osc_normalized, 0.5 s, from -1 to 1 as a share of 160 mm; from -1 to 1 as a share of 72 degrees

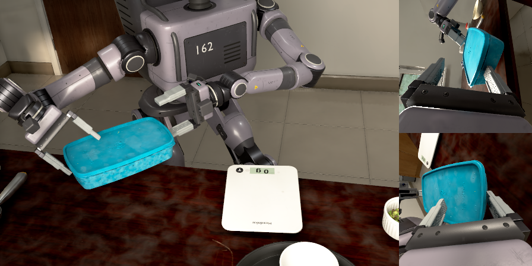R 335 -510 108, 38 53 -76, 16 -85 -51, 94. L 351 -290 129, 0 -99 -12, -1 12 -99, 94. Camera 1223 -669 705, -73 40 -55, 52 85 -7

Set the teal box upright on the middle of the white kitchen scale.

[0.147, 0.116, 0.010, 0.002, -0.004, 0.008, -1.00, 0.145, 0.117, 0.017, 0.002, -0.001, 0.008, -1.00]
